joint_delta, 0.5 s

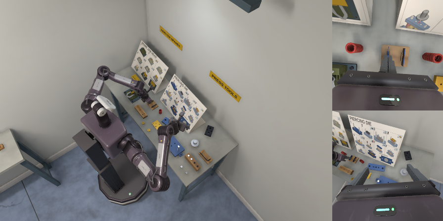R joints 42 109 -3 131 -67 20 -58, 437 -312 1208, 65 20 -73, 29 -96 0, 110. L joints 98 36 -111 101 -61 -13 -36, 545 126 889, 33 -6 -94, -16 -99 0, 1. Torso joints 719. Base. Camera -188 -745 2591, 38 35 -85, 69 -72 1

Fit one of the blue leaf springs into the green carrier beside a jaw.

R501500499500500500500500 L538513527522454530515499 B500500500
